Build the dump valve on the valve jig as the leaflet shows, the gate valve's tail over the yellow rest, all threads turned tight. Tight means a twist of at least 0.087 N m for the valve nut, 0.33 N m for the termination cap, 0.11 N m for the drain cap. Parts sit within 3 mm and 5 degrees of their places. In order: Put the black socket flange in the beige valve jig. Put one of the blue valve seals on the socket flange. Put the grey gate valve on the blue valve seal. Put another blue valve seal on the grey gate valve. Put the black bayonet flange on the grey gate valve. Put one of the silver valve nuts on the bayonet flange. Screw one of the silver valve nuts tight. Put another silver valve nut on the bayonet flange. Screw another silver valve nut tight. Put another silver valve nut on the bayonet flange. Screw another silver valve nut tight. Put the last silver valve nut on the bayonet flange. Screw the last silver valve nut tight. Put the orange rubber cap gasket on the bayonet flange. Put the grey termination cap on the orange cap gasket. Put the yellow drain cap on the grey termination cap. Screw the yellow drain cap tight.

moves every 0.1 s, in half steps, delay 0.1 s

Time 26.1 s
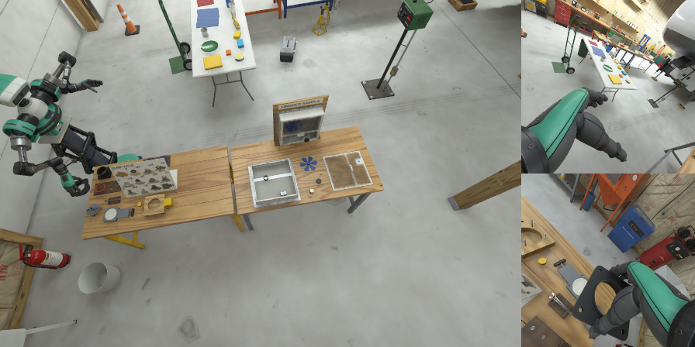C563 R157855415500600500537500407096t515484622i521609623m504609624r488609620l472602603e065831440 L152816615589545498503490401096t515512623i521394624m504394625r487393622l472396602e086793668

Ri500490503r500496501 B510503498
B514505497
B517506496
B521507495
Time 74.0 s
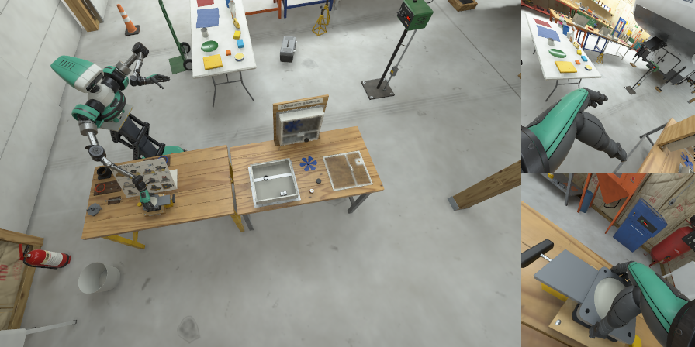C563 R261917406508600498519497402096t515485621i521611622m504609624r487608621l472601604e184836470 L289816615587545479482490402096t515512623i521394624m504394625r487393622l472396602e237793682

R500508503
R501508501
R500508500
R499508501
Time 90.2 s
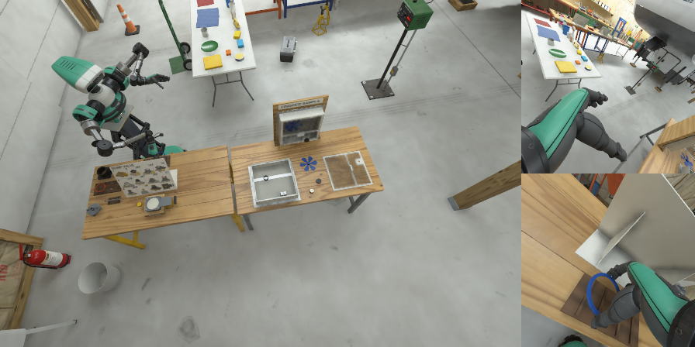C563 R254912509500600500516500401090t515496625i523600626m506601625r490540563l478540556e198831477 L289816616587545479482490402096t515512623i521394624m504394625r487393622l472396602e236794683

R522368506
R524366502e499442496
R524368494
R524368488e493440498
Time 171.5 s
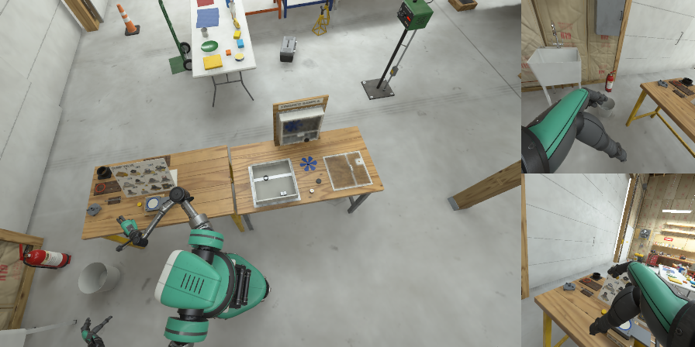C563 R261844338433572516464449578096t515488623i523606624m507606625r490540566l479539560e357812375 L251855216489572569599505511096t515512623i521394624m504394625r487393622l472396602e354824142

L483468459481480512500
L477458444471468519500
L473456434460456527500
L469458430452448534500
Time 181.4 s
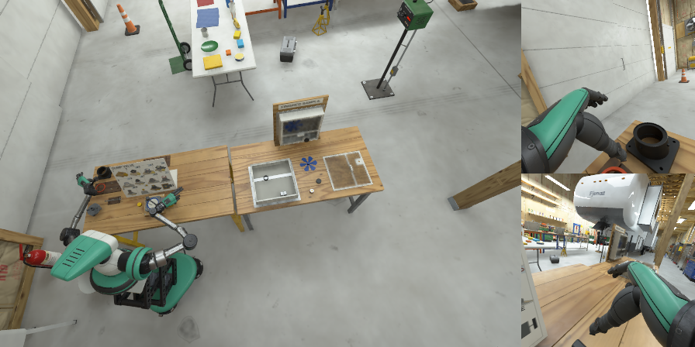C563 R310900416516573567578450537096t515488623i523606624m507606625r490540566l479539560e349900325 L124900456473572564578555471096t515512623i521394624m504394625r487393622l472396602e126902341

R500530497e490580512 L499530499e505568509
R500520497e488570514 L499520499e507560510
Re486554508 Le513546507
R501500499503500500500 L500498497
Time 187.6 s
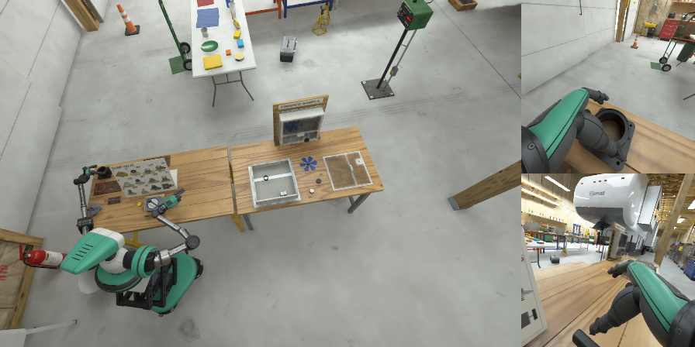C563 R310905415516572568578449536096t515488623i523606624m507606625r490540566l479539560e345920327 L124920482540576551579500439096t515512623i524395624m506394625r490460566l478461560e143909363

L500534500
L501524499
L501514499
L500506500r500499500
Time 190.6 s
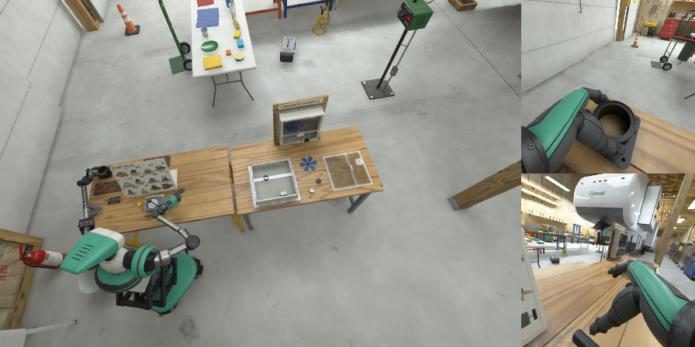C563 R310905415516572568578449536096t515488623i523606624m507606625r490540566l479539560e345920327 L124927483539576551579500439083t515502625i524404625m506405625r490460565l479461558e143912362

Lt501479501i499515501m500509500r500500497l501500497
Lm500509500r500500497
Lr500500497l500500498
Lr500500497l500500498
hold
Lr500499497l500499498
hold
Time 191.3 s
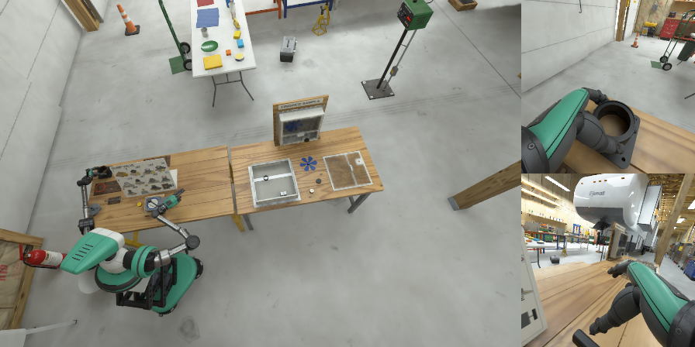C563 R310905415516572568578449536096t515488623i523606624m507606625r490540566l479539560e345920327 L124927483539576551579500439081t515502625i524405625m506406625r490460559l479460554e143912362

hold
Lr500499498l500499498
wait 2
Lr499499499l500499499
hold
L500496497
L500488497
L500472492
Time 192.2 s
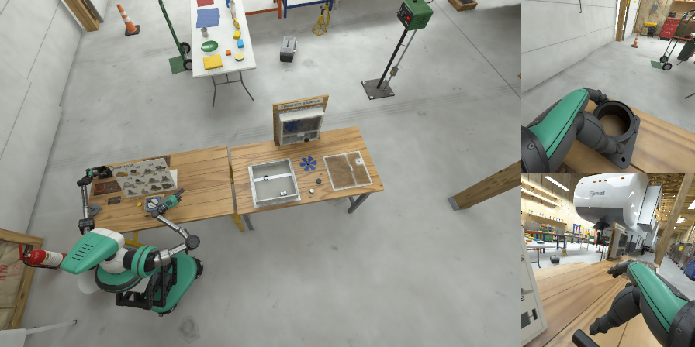C563 R310905415516572568578449536096t515488623i523606624m507606625r490540566l479539560e345920327 L124927482539577551579500439081t515502625i523405625m506406625r490458556l478458551e143912362

L503448480e482494490
L507426466e474494484
L510406449e468494478
L511396437
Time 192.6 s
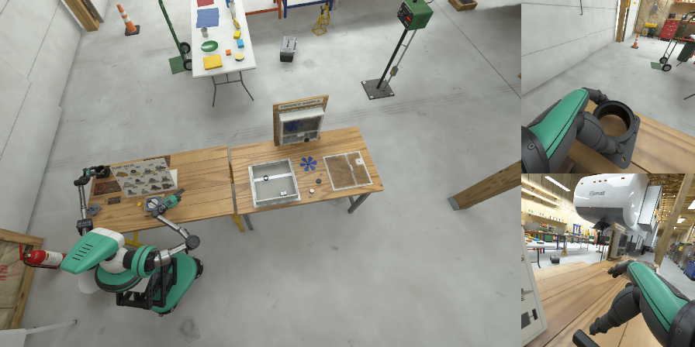C563 R310905416516572568578449536096t515488623i523606624m507606625r490540566l479539560e345920327 L125917479539576551579500439081t515502625i523405625m506406625r490458556l478458550e140911360

L515388428500500500500
L517386423
L523388420
L528390419
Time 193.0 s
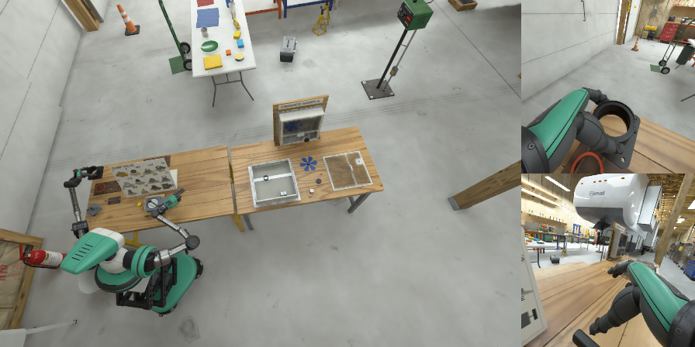C563 R310905415516572568578449536096t515488623i523606624m507606625r490540566l479539560e345920327 L128895465539576552580501440081t515502625i523405625m506406625r490458556l478458550e134909355

L533394419
L540396418
L545400416497502500500
L550402414e496456510
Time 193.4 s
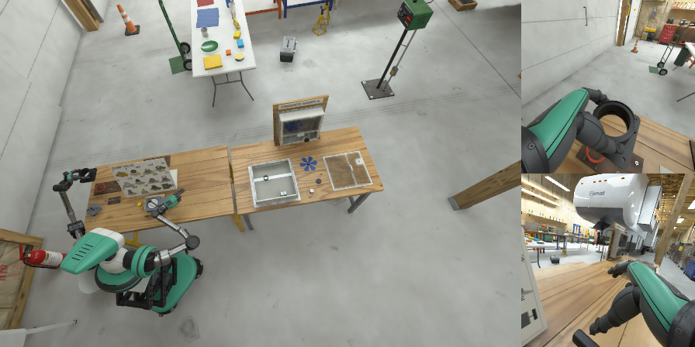C563 R310905415516572568578449536096t515488623i523606624m507606625r490540566l479539560e345920327 L134874448539576552580501440081t515502625i523405625m506406625r490458556l478458550e131904355

L557406412500504500500e487446501
L563412412500504500500e473432487
L566418413500506500500e469422479
L572426413497506500500e476424481
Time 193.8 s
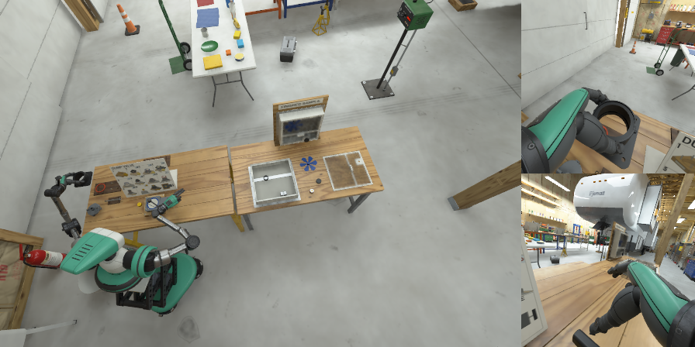C563 R310905415516572568578449536096t515488623i523606624m507606625r490540566l479539560e345920327 L146854430539576551579501438081t515502625i523405625m506406625r490458556l478458550e128893354

L581432414499510499500e485422481
L588438416499512499500e484416471
Re499500499 L593448417499514499500e488416467
L597460419499516499500e498426474
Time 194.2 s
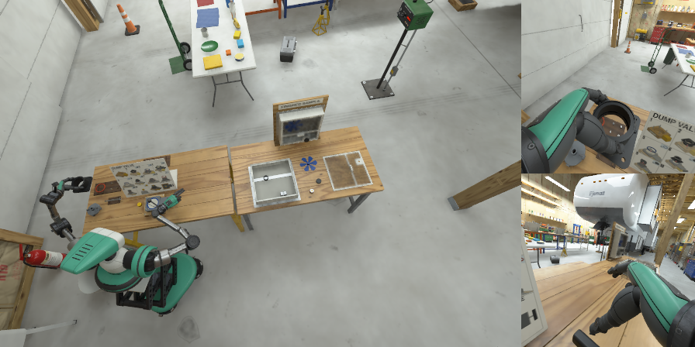C563 R310905416516572568578449536096t515488623i523606624m507606625r490540566l479539560e345920327 L163841413542577549575501434081t515502625i523405625m506406625r490458556l478458550e124877350

L605470425499522499500e509438489
L612482432499528499500e509448489
L616494439500534500500e509448483
L617508446500540500500e509462489
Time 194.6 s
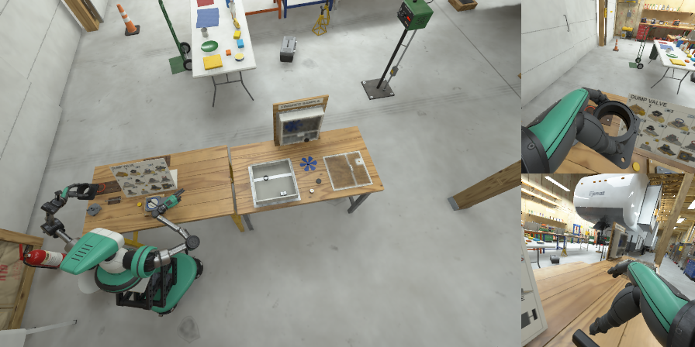C563 R310905415516572568578449536096t515488623i523606624m507606625r490540566l479539560e345920327 L185835397548577542565501424081t515502625i523405625m506406625r490458556l478458550e124863346

L619520453500546497500e513480505
L618538465497552497500
L617554477499558499500
L612568490499562499500
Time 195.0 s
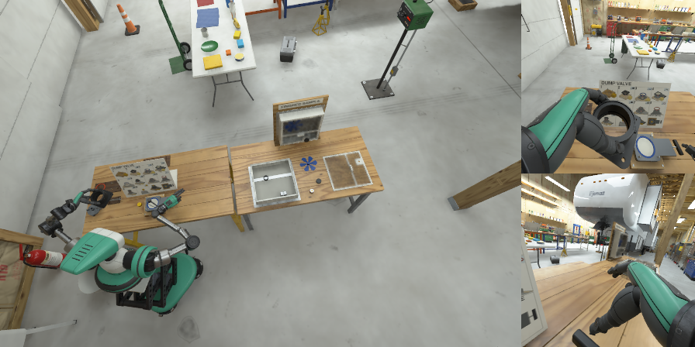C563 R310905415516572568578449536096t515488623i523606624m507606625r490540566l479539560e345920327 L210839387559577525539501408081t515502625i523405625m506406625r490458556l478458550e127859347

L605578503500564497500
L597588512499566496500
L590596522499564499500
L581602533499560499500
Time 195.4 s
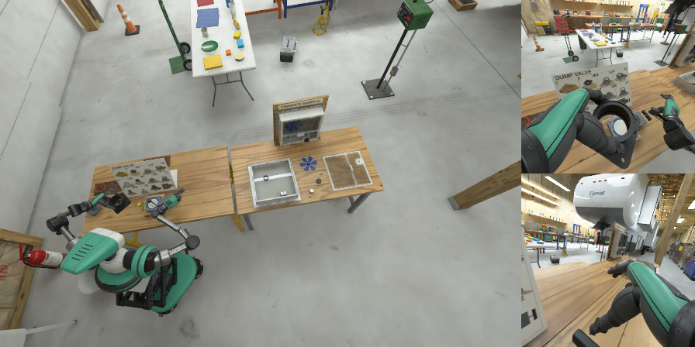C563 R310905415516572568578449536096t515488623i523606624m507606625r490540566l479539560e345920327 L234858386563577493490500401081t515502625i523405625m506406625r490458556l478458550e131871357

L571608543500552497500
L561612550500544497500
L552614555500538497500
L542608556500530497500
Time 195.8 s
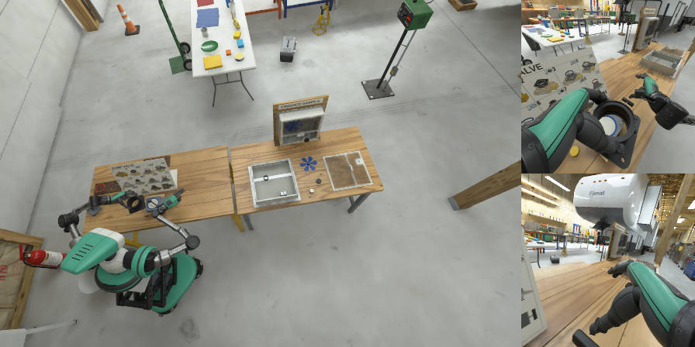C563 R310905415516572567578449536096t515488623i523606624m507606625r490540566l479539560e345920327 L246877393558577473459499409081t515502625i523405625m506406625r490458556l478458550e135881362

L535598552500522497500e529548519
L527578543501514499500e524534513
L518554530501510499500e521524510
L509530519
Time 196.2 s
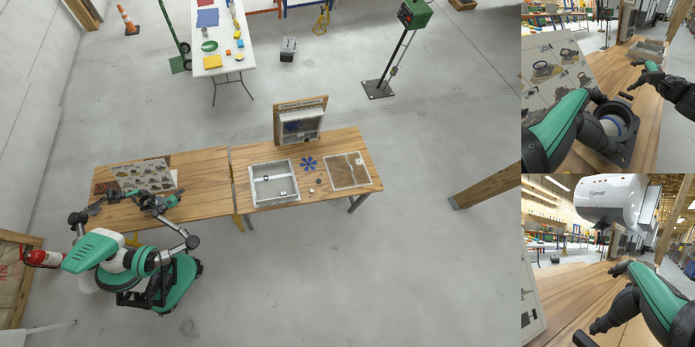C563 R310906415516572567578449536096t515488623i523606624m507606625r490540566l479539560e345920327 L254898403553577463443499418081t515502625i523405625m506406625r490458556l478458550e142891367

L504514507
hold
hold
hold
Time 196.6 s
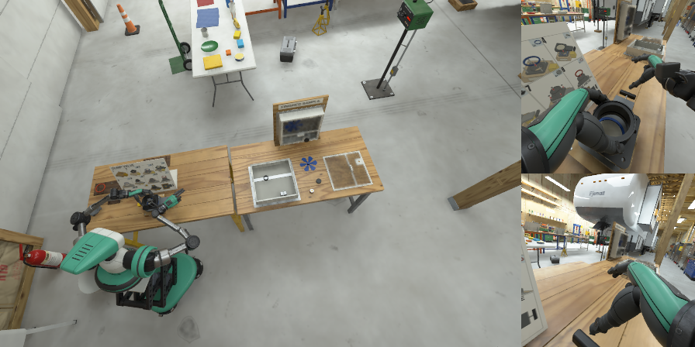C563 R310905415516572568578449536096t515488623i523606624m507606625r490540566l479539560e345920327 L255902406552577463442500419081t515502625i524405625m506406625r490457556l478458550e143893367

Li500515501r500499500
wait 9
Lt502480501i498515501
hold
hold
hold
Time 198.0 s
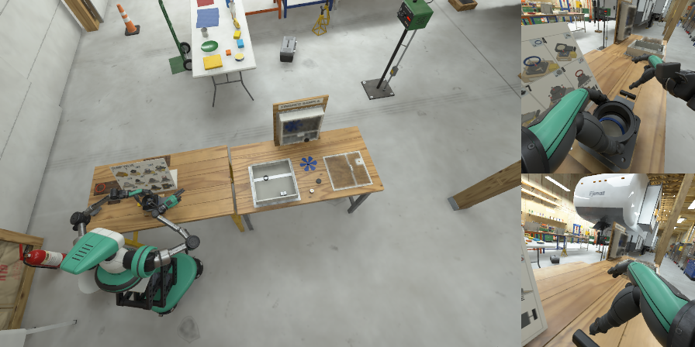C563 R310905415516572568578449536096t515488623i523606624m507606625r490540566l479539560e345920327 L255902406552577463442500419081t515503625i523405625m506407626r490457556l478458550e143893367

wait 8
L499500501
L500504503
L500508503
L500510503500502500500
L498510504
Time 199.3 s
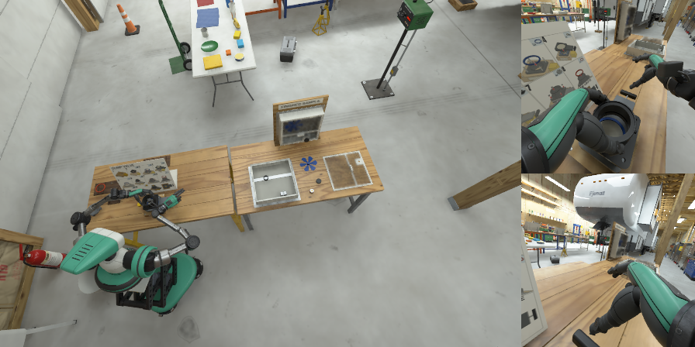C563 R310905415516572568578449536096t515488623i523606624m507606625r490540566l479539560e345920327 L255903406552577463442500419081t515503625i523405625m506407626r490457556l478458550e143894367

L500508503
L499508501499500501500
L499508501
L499510501
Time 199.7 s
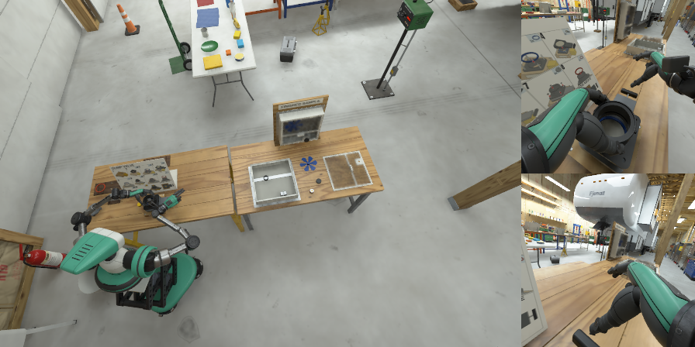C563 R310905415516572568578449536096t515488623i523606624m507606625r490540566l479539560e345920327 L255905407552577462441500419081t515503625i523405625m506407626r490457556l478458550e144895367

L499510501
L499510501
L500514500
L500516500
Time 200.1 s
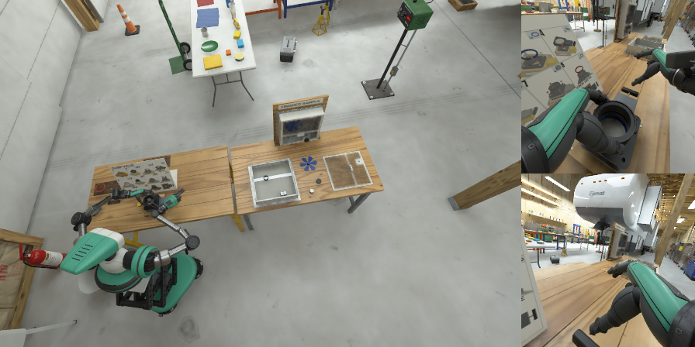C563 R310905415516572568578449536096t515488623i523606624m507606625r490540566l479539560e345920327 L255907407552577462441500419081t515503625i524406625m507407625r490457556l478458550e144896367

L500498500499500501500
hold
hold
hold
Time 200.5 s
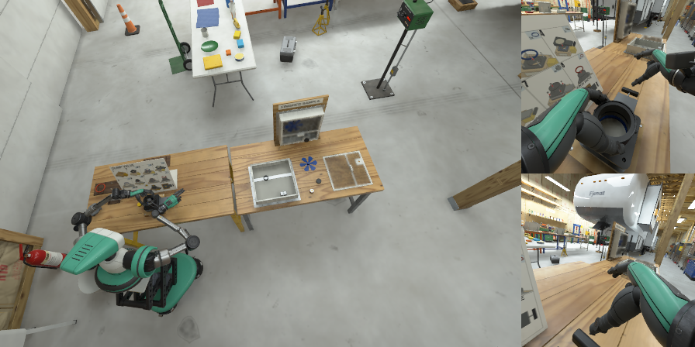C563 R310906415516572567578449536096t515488623i523606624m507606625r490540566l479539560e345920327 L255907407552577462441500419081t516503625i524406625m506407625r490457556l478458550e144896367

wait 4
L501498499
L501496499
hold
L500494500
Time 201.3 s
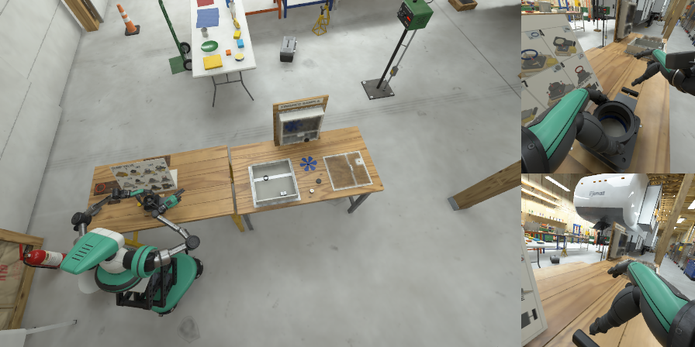C563 R310905415516572568578449536096t515488623i523606624m507606625r490540566l479539560e345920327 L255906407552577462441500419081t515503625i524406625m506407625r490457556l478458550e144896367

hold
hold
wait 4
Lt500479501i500514501m500506500
hold
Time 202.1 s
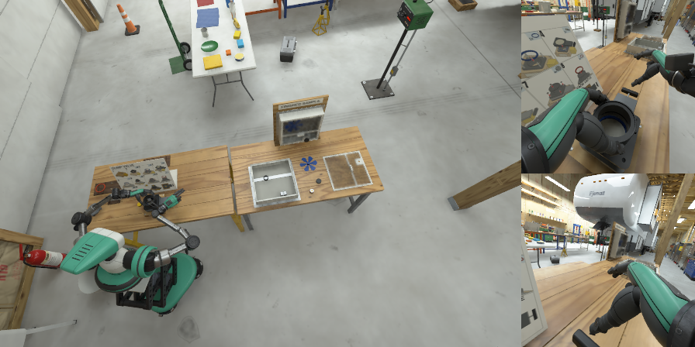C563 R310905415516572568578449536096t515488623i523606624m507606625r490540566l479539560e345920327 L255906407552577462441499419081t515503625i524406625m506407625r490457556l478458550e144895367

hold
hold
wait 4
Lt503480501i498515501m500507500
hold
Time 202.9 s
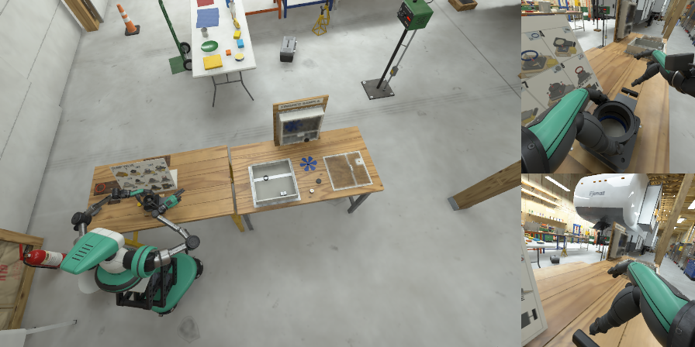C563 R310905415516572568578449536096t515488623i523606624m507606625r490540566l479539560e345920327 L255906407552577462441499419081t514503625i524406625m506406626r490457556l478458550e144895367

hold
hold
hold
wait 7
L500502500499500499500
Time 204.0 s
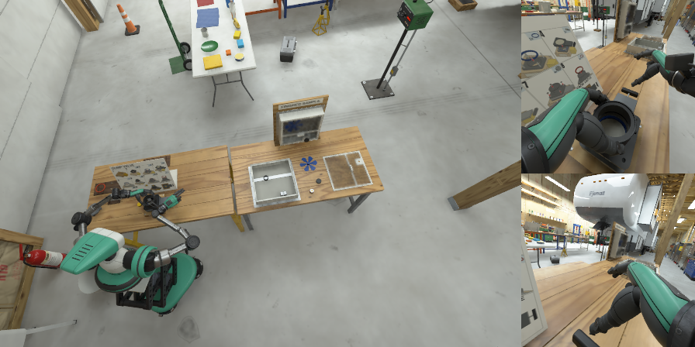C563 R310905415516572568578449536096t515488623i523606624m507606625r490540566l479539560e345920327 L255906407552577462441499419081t515503624i524406625m506407626r490457556l478458550e144895367

L500504500497502497500
L499508499
L499510499
L500514500500500500500
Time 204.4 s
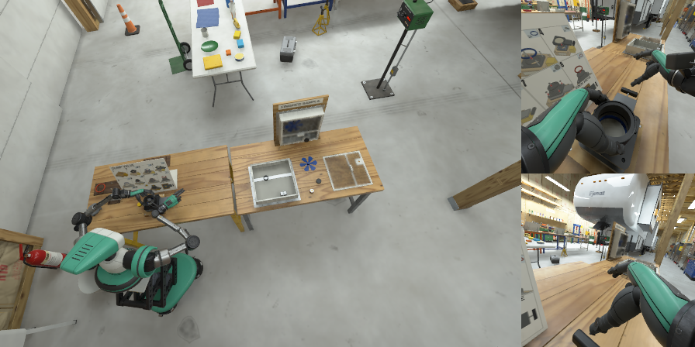C563 R310905415516572568578449536096t515488623i523606624m507606625r490540566l479539560e345920327 L255907407553576461440500420081t515503624i524406625m506407626r490457556l478458550e144896367

L500516500t500479501
L500498500
hold
hold
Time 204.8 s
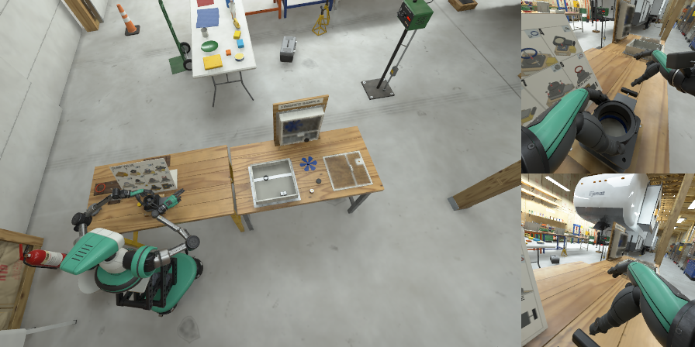C563 R310906415516572567578449536096t515488623i523606624m507606625r490540566l479539560e345920327 L255907407553575461440500420081t515503624i524406625m506407626r490457556l478458550e144897367

hold
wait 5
L501500501
hold
L500502503
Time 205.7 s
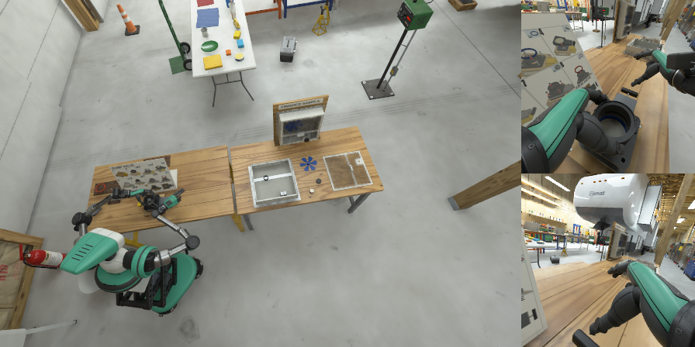C563 R310905415516572568578449536096t515488623i523606624m507606625r490540566l479539560e345920327 L255907408552576461440500420081t515503624i524406625m506407626r490457556l478458550e144896367

L496502501
L494502497
L496502496
L499500493
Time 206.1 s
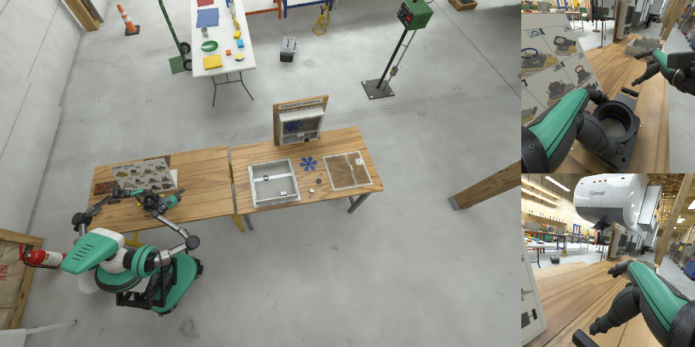C563 R310905415515572568578449536096t515488623i523606624m507606625r490540566l479539560e345920327 L254907407553576461440500420081t515503624i524406625m506407626r490457556l478458550e144897367

L503500494
L506500494
L507500499
L507500502
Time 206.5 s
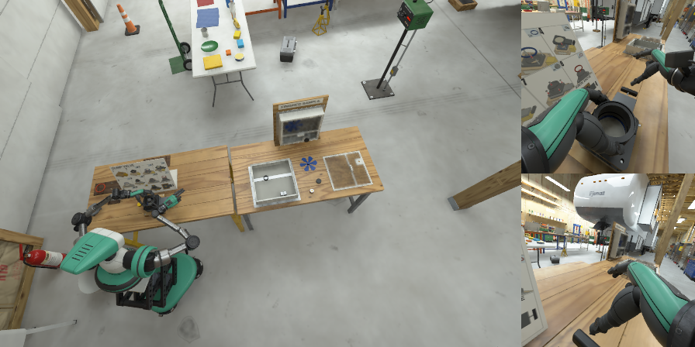C563 R310905415516572568578449536096t515488623i523606624m507606625r490540566l479539560e345920327 L255907407552576461440500420081t515503624i524406626m506407625r490457556l478458550e143897367

L504502504
L503502506
L500502506i498512501m501505500
L499502501
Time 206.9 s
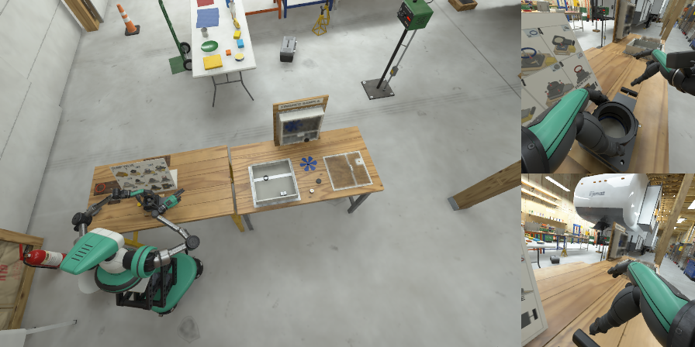C563 R310905415516572568578449536096t515488623i523606624m507606625r490540566l479539560e345920327 L255907407552576461440500420081t515505624i524408626m506408625r490457556l478458550e144897367

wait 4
L501500501
L501498501
L501496501
L500496500
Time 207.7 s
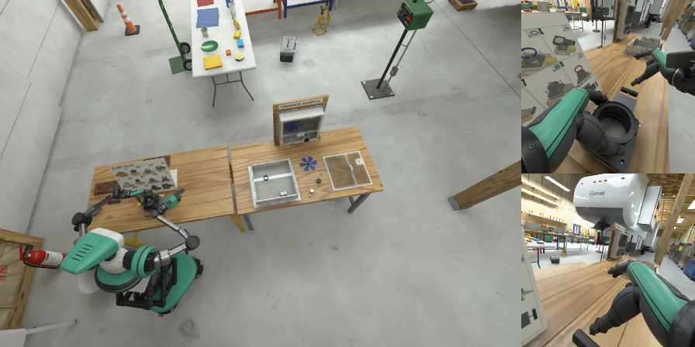C563 R310905415516572568578449536096t515488623i523606624m507606625r490540566l479539560e345920327 L255907407552576461440500420082t515504624i523407626m506408625r490457556l478458550e144897367

L500494500
L500494500
hold
Lt503478501i499513500
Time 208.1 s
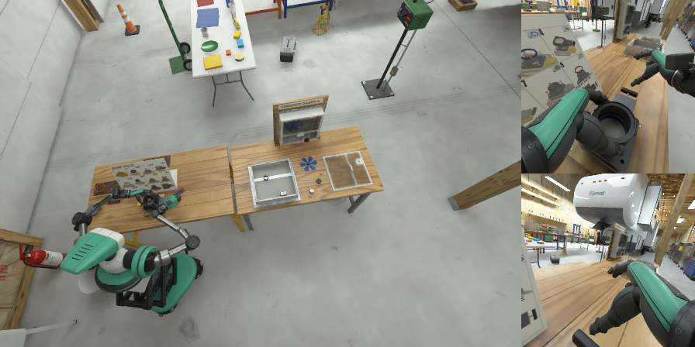C563 R310905415516572568578449536096t515488623i523606624m507606625r490540566l479539560e345920327 L255906407552576461440499420082t514504624i523407626m506408626r490457556l478458550e144896367

hold
hold
hold
hold
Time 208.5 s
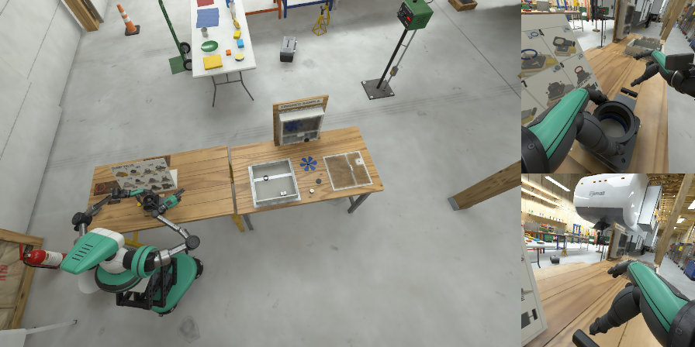C563 R310905415516572568578449536096t515488623i523606624m507606625r490540566l479539560e345920327 L255906407552576461440499420081t515503624i523406625m506407626r490457556l478458550e144896367

hold
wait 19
L501500499499498499500
L503502500496498496500
L501506501496498496500
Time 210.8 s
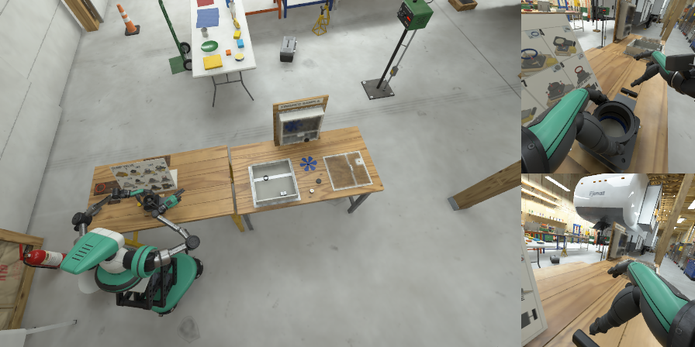C563 R310905415516572568578449536096t515488623i523606624m507606625r490540566l479539560e345920327 L255906407553575460441499419081t515503624i523406625m506407626r490457556l478458550e144896367

L500508500
L500512500
L500514500
L500498500500500500500
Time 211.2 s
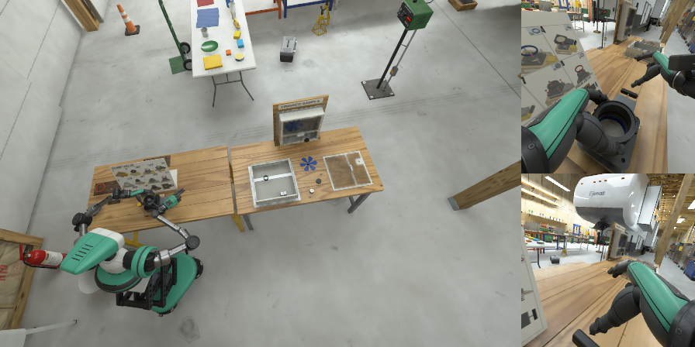C563 R310905415516572568578449536096t515488623i523606624m507606625r490540566l479539560e345920327 L255907407555573460441500419081t516503624i524406625m507407625r490457556l478458550e144898367

L500498500499500501500t499479501i498514501
hold
hold
hold
hold
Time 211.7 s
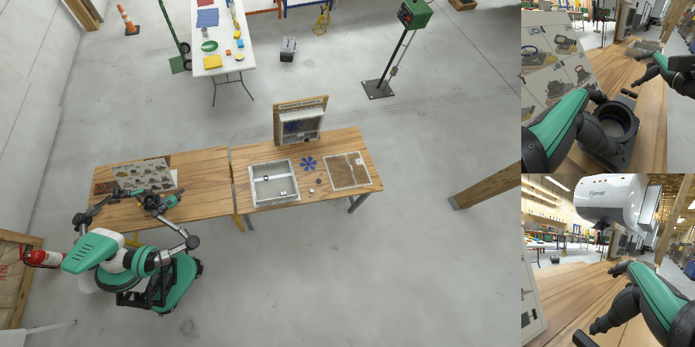C563 R310905415516572568578449536096t515488623i523606624m507606625r490540566l479539560e345920327 L255907408555573460441499419081t515503624i524406625m506407625r490457556l478458550e144898367

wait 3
L501500501
hold
L500500503
L497502503
L496500498
L496500496
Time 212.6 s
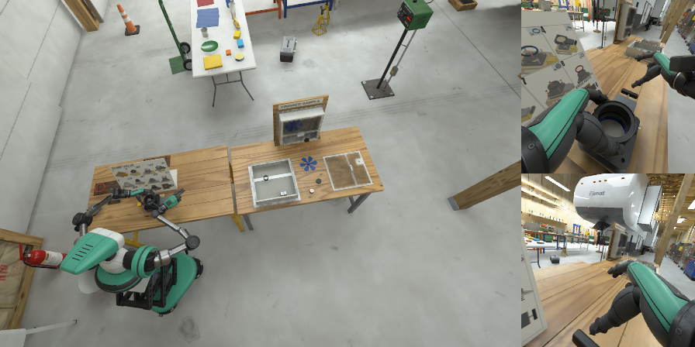C563 R310905415516572568578449536096t515488623i523606624m507606625r490540566l479539560e345920327 L255907408555573460441499419081t515503624i524406625m506407625r490457556l478458550e144898367

L499502493
L502502493
L506500494t502479501i498515501
L507500499
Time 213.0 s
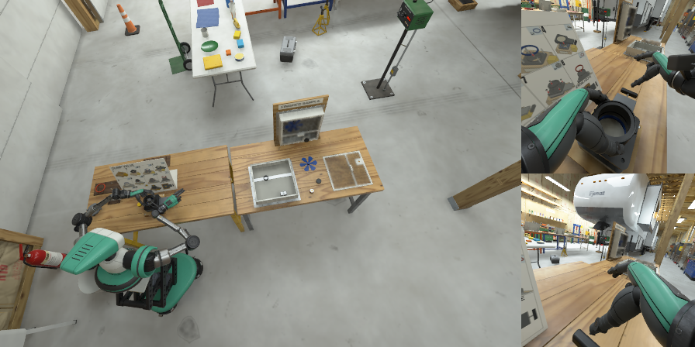C563 R310905415516572568578449536096t515488623i523606624m507606625r490540566l479539560e345920327 L255907407555573460441499419081t515503624i524406625m506407625r490457556l478458550e143898366

L507502502
L504502504
L500500503
L497500503
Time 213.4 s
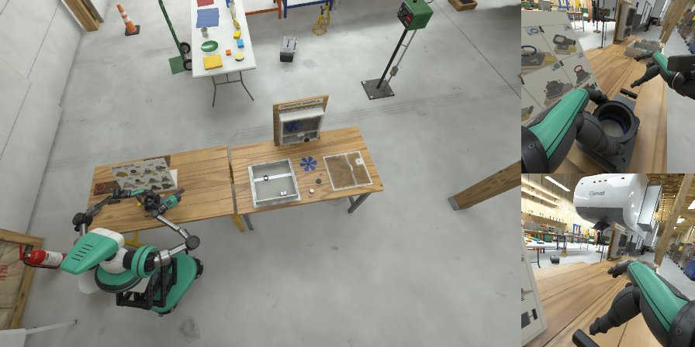C563 R310905415516572568578449536096t515488623i523606624m507606625r490540566l479539560e345920327 L256907407555573460441500419081t516503624i524406626m506407625r490457556l478458550e144898367

hold
L497502500
hold
hold
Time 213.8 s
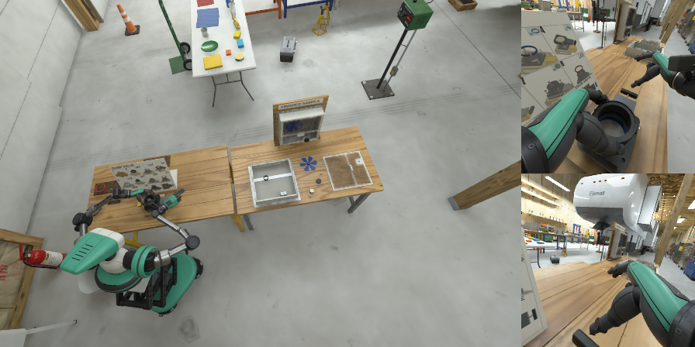C563 R310905415516572568578449536096t515488623i523606624m507606625r490540566l479539560e345920327 L256907408555573460441500419081t516503624i524406626m507407625r490457556l478458550e144898367

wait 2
L499500499
L499498499
L499496499
L500496500
L500494500
hold
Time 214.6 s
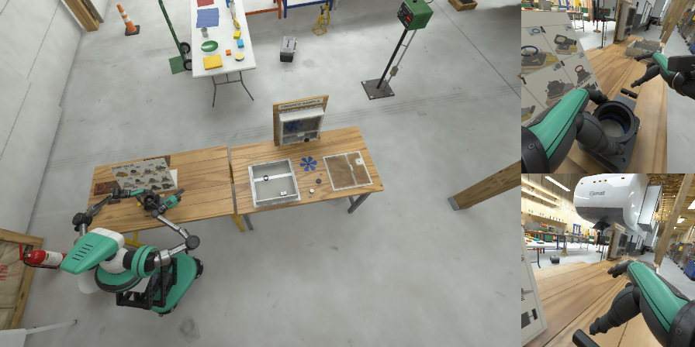C563 R310905415516572568578449536096t515488623i523606624m507606625r490540566l479539560e345920327 L255907408555573460441499419081t515503624i524406626m506407626r490457556l478458550e144898367

hold
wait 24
L499500499
L497504497
L497508497t500479501
